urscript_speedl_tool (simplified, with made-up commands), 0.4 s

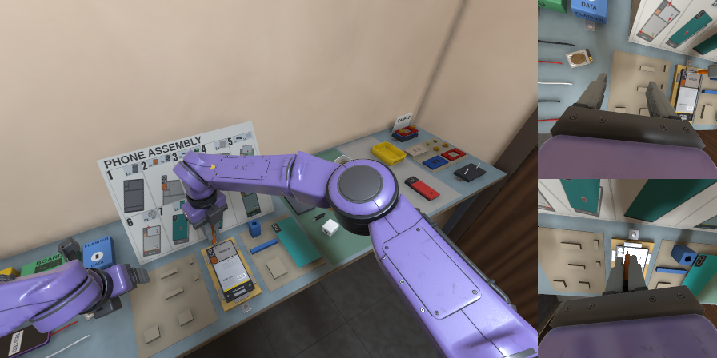R -152 556 414, 0 100 0, 71 0 70, 11. L -309 541 261, -8 87 48, 89 -15 43, 70. Base. Camera 1450, 0 66 75, 100 0 0

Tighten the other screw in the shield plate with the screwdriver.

right: speedl(in_tool([-0.002, -0.006, 0.000, -0.01, 0.00, -2.03]), a=5)
right: rq_move(255)
left: speedl(in_tool([0.000, 0.000, 0.000, 0.00, 0.00, 0.00]), a=5)
left: rq_move(66)
set_base([0.000, 0.000, 0.000])
